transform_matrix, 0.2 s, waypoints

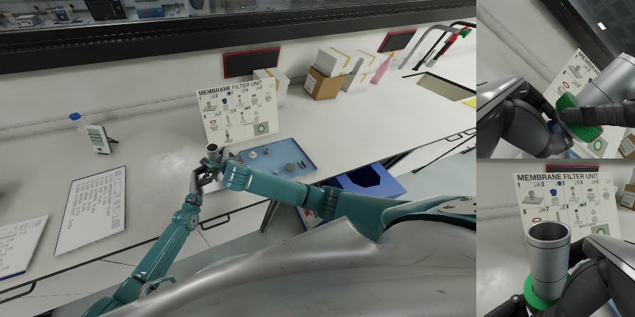R 482 -65 149, 43 47 -77, 74 -67 1, 75, tips 15 1 124, 21 91 125, 4 92 125. L 480 -55 112, 37 -93 -2, -93 -37 -1, 10, tips 15 -29 124, 15 -63 126, 7 -45 65. Base. Camera 92 -25 653, 59 -20 -78, -33 -95 0
right matrix: 0.510 0.744 0.433 0.482 0.576 -0.669 0.471 -0.065 0.640 0.009 -0.769 0.149; gripper: 0.075; thumb: 0.015 0.001 0.124; index: 0.021 0.091 0.125; middle: 0.004 0.092 0.125
left matrix: 0.003 -0.929 0.370 0.480 -0.025 -0.370 -0.929 -0.055 1.000 -0.007 -0.024 0.112; gripper: 0.010; thumb: 0.015 -0.029 0.124; index: 0.015 -0.063 0.126; middle: 0.007 -0.045 0.065
base: 0.000 0.000 0.000

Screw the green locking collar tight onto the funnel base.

right matrix: 0.262 0.940 0.218 0.482 0.724 -0.341 0.600 -0.066 0.638 0.001 -0.770 0.150; gripper: 0.076; thumb: 0.015 0.002 0.124; index: 0.021 0.092 0.125
left matrix: 0.003 -0.929 0.371 0.480 -0.024 -0.371 -0.928 -0.055 1.000 -0.006 -0.023 0.112; gripper: 0.000; thumb: 0.015 -0.035 0.123; index: 0.016 -0.056 0.124; middle: 0.006 -0.045 0.065
